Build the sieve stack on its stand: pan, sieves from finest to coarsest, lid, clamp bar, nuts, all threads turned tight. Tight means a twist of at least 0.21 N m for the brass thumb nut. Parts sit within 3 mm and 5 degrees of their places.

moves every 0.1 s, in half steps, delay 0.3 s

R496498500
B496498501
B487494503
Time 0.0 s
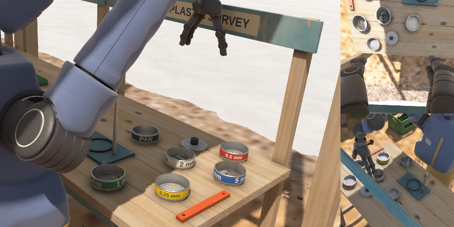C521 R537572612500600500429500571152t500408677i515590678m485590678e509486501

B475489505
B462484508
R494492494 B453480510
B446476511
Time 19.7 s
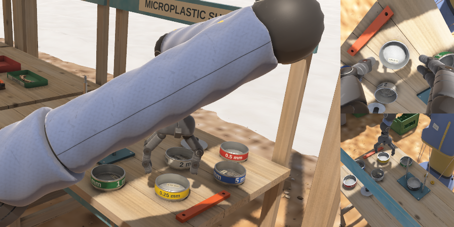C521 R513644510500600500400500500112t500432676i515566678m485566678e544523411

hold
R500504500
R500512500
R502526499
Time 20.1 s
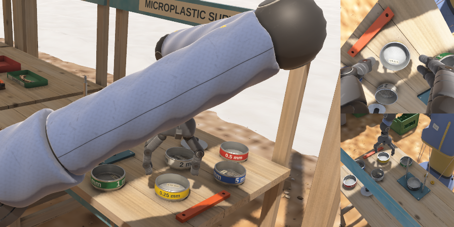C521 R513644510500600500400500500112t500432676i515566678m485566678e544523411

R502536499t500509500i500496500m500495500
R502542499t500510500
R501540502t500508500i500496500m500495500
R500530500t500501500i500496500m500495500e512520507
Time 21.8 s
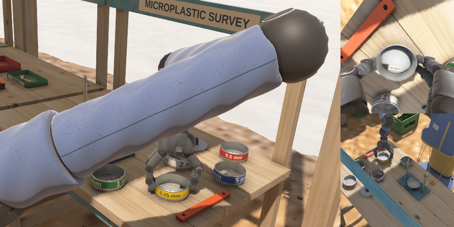C521 R514657509500600500400500500096t500438677i515556678m485558678e547530414

R483464511
R479450519
R473438525e480470509
R467426530e473462513
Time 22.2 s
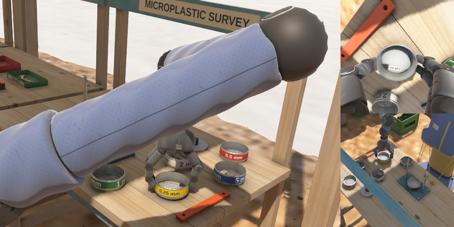C521 R513654510500600500400500500096t500438677i515556678m485558678e546528415

R463418535e471458517
R457408541e467456522
R454404543e463454525
R451404545e460454527
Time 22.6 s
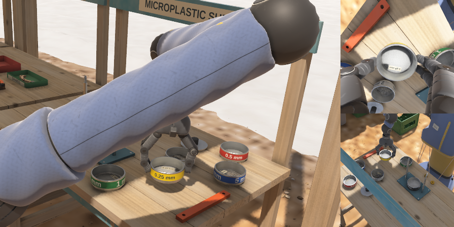C521 R508640516500600500400500500096t500438677i515556678m485558678e540519418

R451402545e457454529
R451404545e457456529
R449404546e454456529
R449408546e437442525
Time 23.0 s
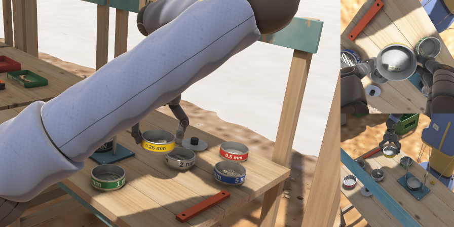C521 R499621525500600500400500500096t500438677i515556678m485558678e531508424

R448408547e422432524
R447414550e428442529
R444426552e441462542
R438442559e450476551
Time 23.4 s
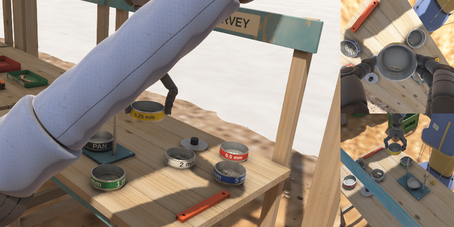C521 R489602535500600500400500500096t500438677i515556678m485558678e516495430

R434452564e450482558
R429462570e450488565
R426474569e450494570
R424492570e455502573
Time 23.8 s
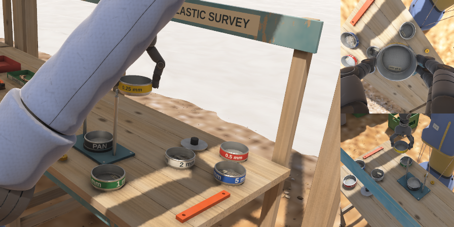C521 R479588545500600500400500500096t500438677i515556678m485558678e506489437

R426506569e461510575
R436522562e474520568
R444536552e485526563
R453552541e499532556
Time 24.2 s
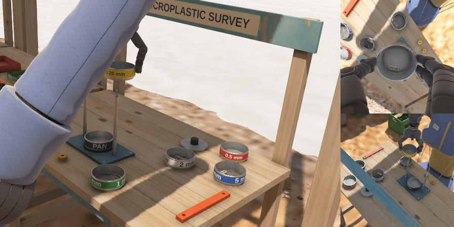C521 R464583560500600500400500500096t500438677i515556678m485558678e494486452

R462564533e513538552
R476580521e526546545
R485594513e535552541
R492604506e542556537
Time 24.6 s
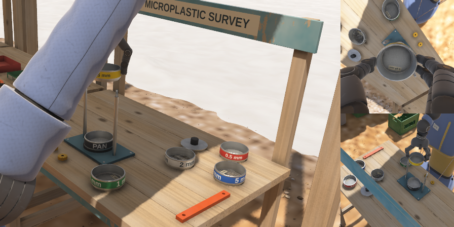C521 R452590571500600499400500500096t500438677i515556678m485558678e488490466

R494606502e547562538
R497604499e553570539
R497600499e546568536
R497586499e535556530
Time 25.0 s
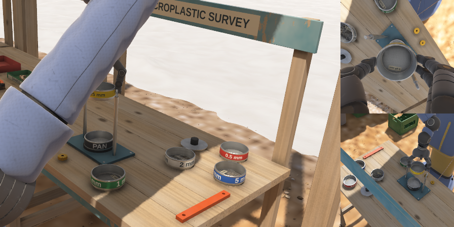C521 R449613575500600500400500500096t500438677i515556678m485557678e495502477

R497572499e526546524
R497556499e519538518
R499544498e514530514
R497528499e511520509
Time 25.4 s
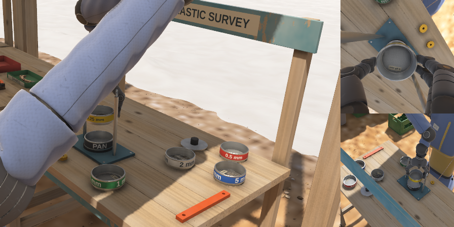C521 R449633575500600500400500500096t500438677i515556678m485557678e501514484

R497516499
hold
R497500499
hold
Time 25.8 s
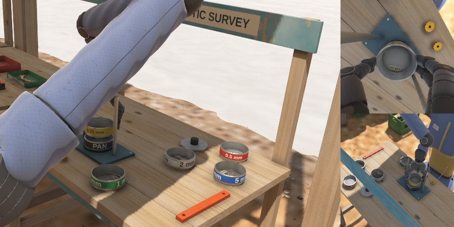C521 R449642575500600500400500500096t500438677i515556678m485557678e503518486

hold
R497500499
R498506501
R498510501
R497510499
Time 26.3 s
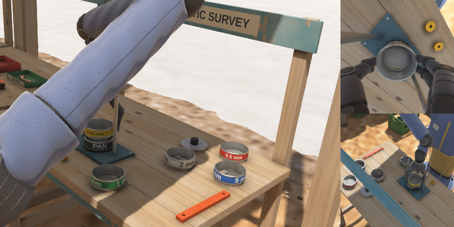C521 R449642575500600500400500500096t500438677i515556678m485557678e503518486

R497508499
R497508499
R497508499
R497510499
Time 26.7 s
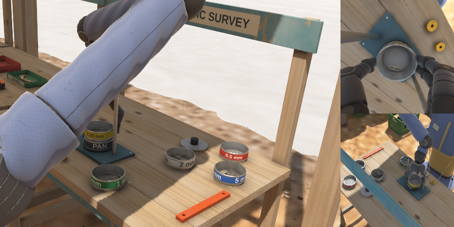C521 R449645575500600500400500500096t500438677i515556678m485557678e504519487

R497506499
R497502499
hold
hold
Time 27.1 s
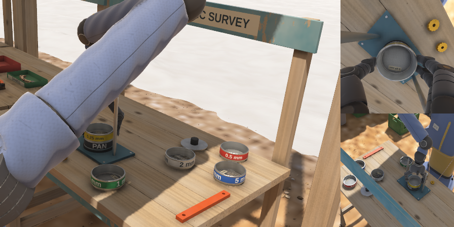C521 R449647575500600500400500500096t500438677i515556678m485557678e504521488

Rt500506500i500495500m500497500
R497500499t500499500i500499500m500499500
Rt500498500i500502500m500502500
Rt500497500i500503500m500503500
Rt500497500i500504500m500504500
Rt500494500i500509500m500507500
Rt500496500
Rt500498500
hold
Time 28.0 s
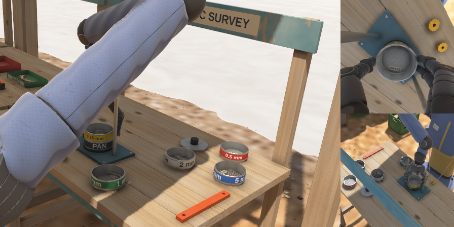C521 R449647575500600500400500500105t500433677i515561678m485562678e504521488

Rt500501500
R497492499
R497486499
R498472501
R500462500
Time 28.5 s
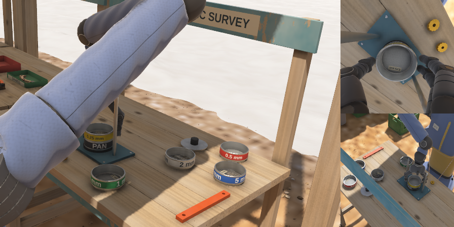C521 R449647575500600500400500500111t500432677i515566678m485566678e504521488

R504448499e495474479
R509438499e495468475
R520430501e497468471
R532428500e502470467
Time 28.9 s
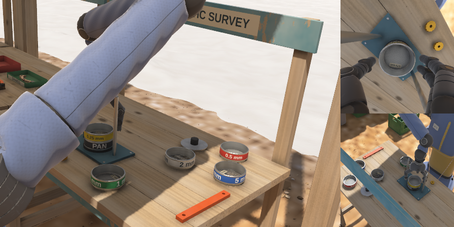C521 R450639575500600500400500500111t500432677i515566678m485566678e503516485

R547436502m500501500e505474465
R557444503
R570458501
R583472502
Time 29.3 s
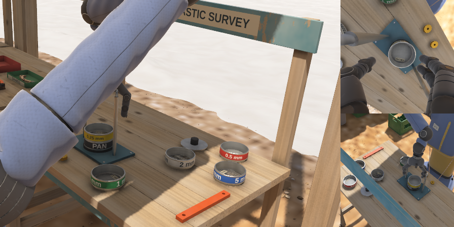C521 R455627575500600500400500500111t500432677i515566678m485566678e502511480

R593492502
R599506503e528510481
R603516503e530516484
R603520503e531520489
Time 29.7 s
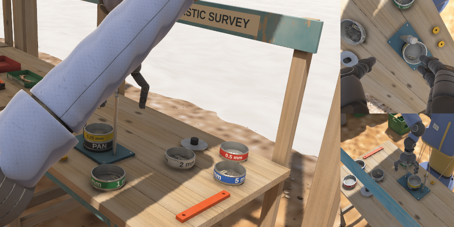C521 R474619575500600500400500500111t500432677i515566678m485566678e506507472

R603526503e533526492
R603526503e530526494
R602526501e528528495
R602526501e526528499
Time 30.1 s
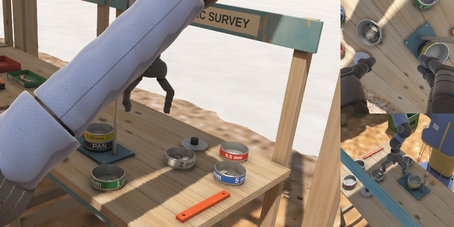C521 R493623576499600500400499500111t500432677i515566678m485566678e511510469

R605528502e526530502
R603526503e535544505
R603526503e542556508
R603528503
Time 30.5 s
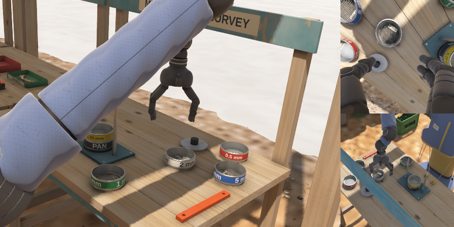C521 R519630576499600500400499500111t500432677i515566678m485566678e518515467

R605528502
R600526502
R598524502
R592522503e520556523
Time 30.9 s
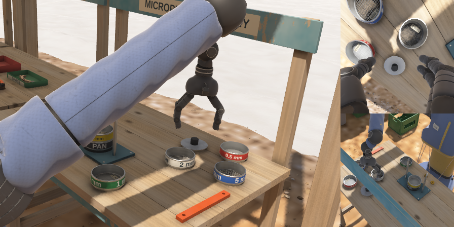C521 R538635577499600500400499500111t500432677i515566678m485566678e523523468

R579518502
R566518501
R552512501
R540508502
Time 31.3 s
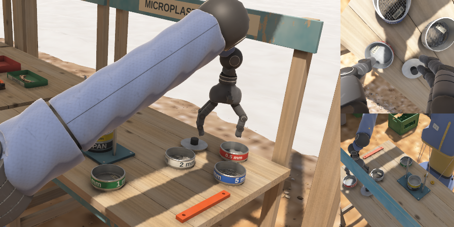C521 R561642577499600500400499500111t500432677i515566678m485566678e528533472

R527504501
R514502500
hold
R499498498
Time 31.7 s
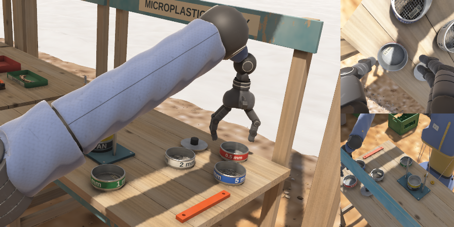C521 R570644578500600500400500500111t500432677i515566678m485566678e528537475

hold
hold
R498504501
R499512503
R499526503
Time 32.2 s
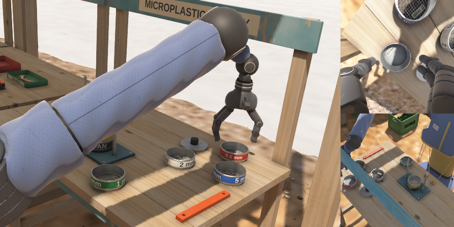C521 R571644577500600500400500500111t500432677i515566678m485566678e528537475

R501534502t500504500i500496500m500497500
R501540502t500505500m500496500
R498538501i500496500
R496530501t500503500i500495500m500496500e517544508
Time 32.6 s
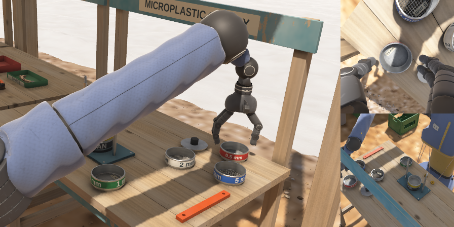C521 R572650578500600500400500500111t500433677i515566678m485566678e529540476

R497518499t500497500m500496500e516540506
Rt500497500i500495500m500496500
R497500499i500495500m500496500
Ri500495500m500496500
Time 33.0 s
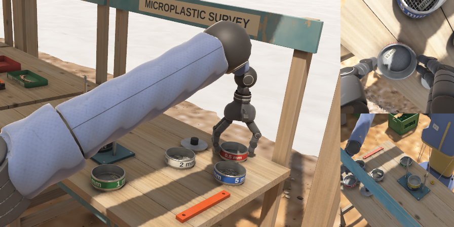C521 R572656578500600500400500500102t500437677i515561678m485562678e531545476

Ri500495500m500496500
Ri500495500m500496500
Ri500500499m500495500
Ri500501500
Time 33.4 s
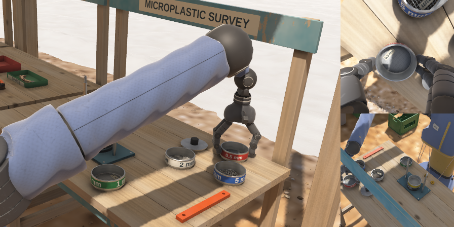C521 R572657578500600500400500500100t500433677i515556678m485557678e532546476

Rt500505500i500499500m500500499
Rt500510500i500496500m500498500
Rt500514500i500492500m500494500
Rt500514500i500490500m500490500
R494492499
R490486499i500489500m500489500
R483478500
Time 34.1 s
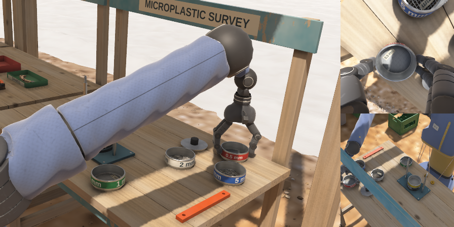C521 R572657578500600500400500500096t500436676i515555678m485556678e532546476

R474470498
R462460497
R450454497
R438444498
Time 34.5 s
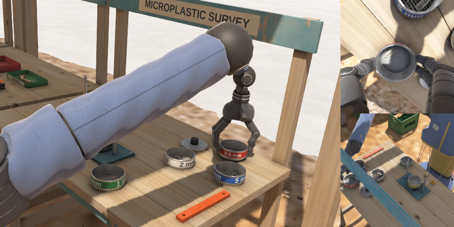C521 R570654578500600500400500500096t500436676i515554678m485555678e532545475

R431438498
R420432499
R413432496
R408432497e477458494
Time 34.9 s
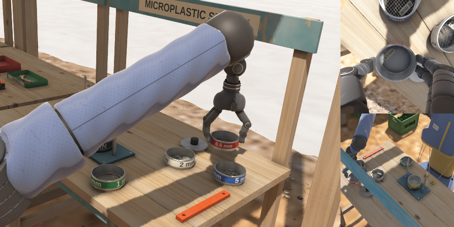C521 R558643578501600500400501500096t500436676i515554678m485555678e530536471

R407432498e462442497
R407432498e458442499
R406430496e464452497
R406430496e467460498
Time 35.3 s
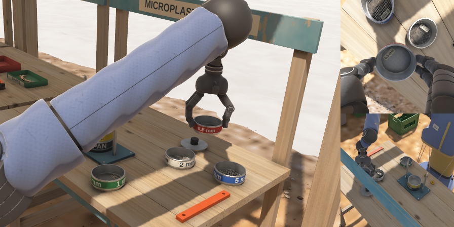C521 R542631578501600501400501500096t500436676i515554678m485555678e527529468

R408432497e456448499
R407432498e451446499
R407430498e457456500
R407432498e460464501
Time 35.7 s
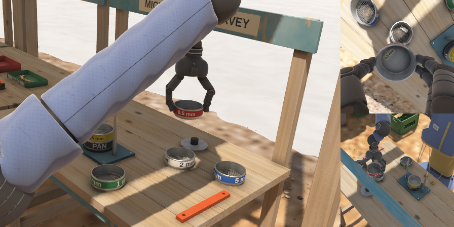C521 R523617577501600500400501500096t500436676i515554678m485555678e519516466

R407432498e446450498
R407436498e444450499
R406438496e452462501
R403446495e462476504
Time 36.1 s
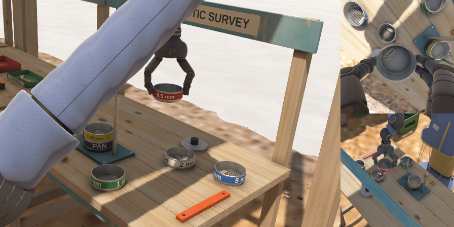C521 R502601576501600500400501500096t500436676i515554678m485555678e506502465

R401452497e452470501
R397462497e445464501
R397472497e456474506
R401486497e476492511
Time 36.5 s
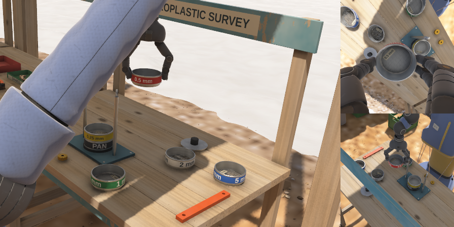C521 R485591576501600500400501501096t500436676i515554678m485555678e498495464

R411504497e490504517
R421526498e503514522
R431542498e512522525
R446558498e522532529
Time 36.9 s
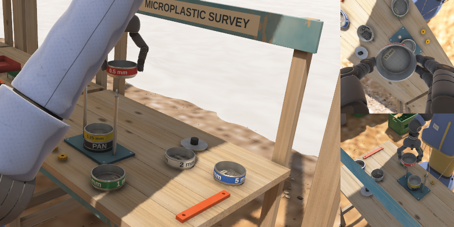C521 R462587575501600500400501500096t500436676i515554678m485555678e486489465

R458570499e529538529
R474586498e537546533
R484596498
R493598500e553566539
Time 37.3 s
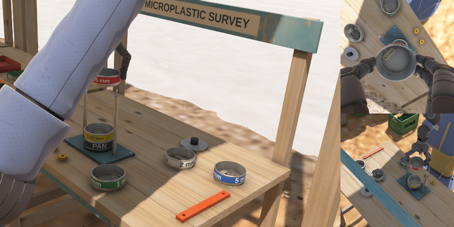C521 R451599575501600500400501501096t500436676i515554678m485555678e488494471

R496594501e549566537
R497584499e537554530
R496570498e527542523
R496554498e521534517
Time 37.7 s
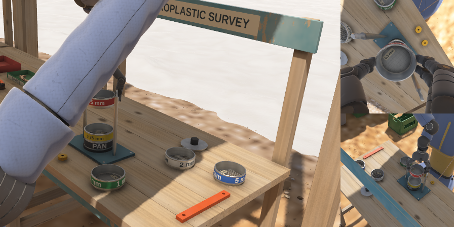C521 R449620575500600500400500500096t500436676i515554678m485555678e497505479

R497542499e517528515
R498530501e512522511
R497516499e509514506
R497506499e508510502
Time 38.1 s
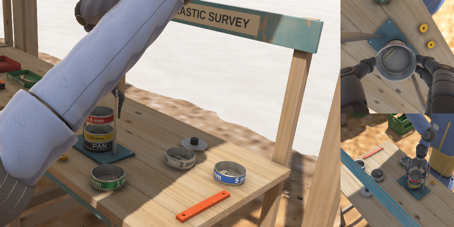C521 R449633575500600500400500500096t500436676i515554678m485555678e500512483

Re507506500
hold
hold
R496500498
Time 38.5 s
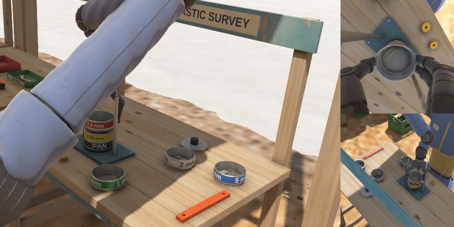C521 R449635575500600500400500500096t500436676i515554678m485555678e501513484

R496504498
R496508498
R496510498
R496510498
R497508499
R497508499
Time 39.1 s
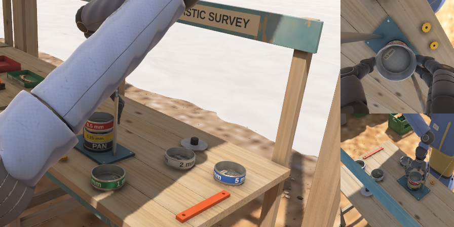C521 R449637575500600500400500500096t500436676i515554678m485555678e501514484

R497510499
R497508499
hold
hold
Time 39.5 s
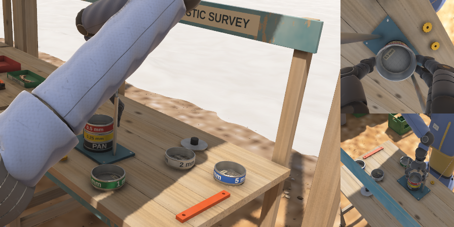C521 R449639575500600500400500500096t500436676i515554678m485555678e502515485

R498500501t500510501i500493500m500492500
Rt500503500i500497500m500497500
Rt500499500i500501500m500501500
Rt500498500i500502500m500502500
Rt500497500i500503500m500503500
R497498499t500496500i500504500m500504500
Rt500494500i500511500m500509500
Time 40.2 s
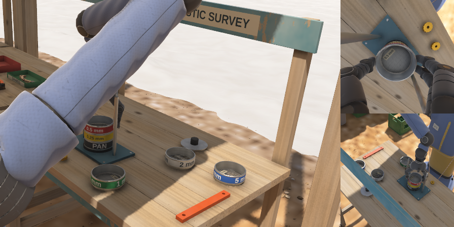C521 R449640575500600500400500500099t500434676i515555678m485556678e502516485

Rt500498500i500509500
Rt500501500
hold
hold
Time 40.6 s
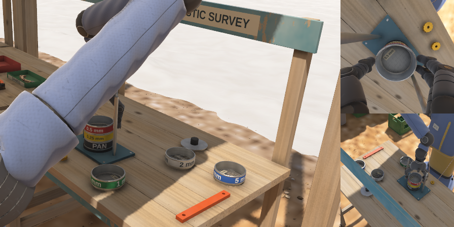C521 R449640575500600500400500500112t500429676i515564678m485564678e502516485

R497494499
R497486499
R497474499
R499462498e495482486
R498448497e494474480
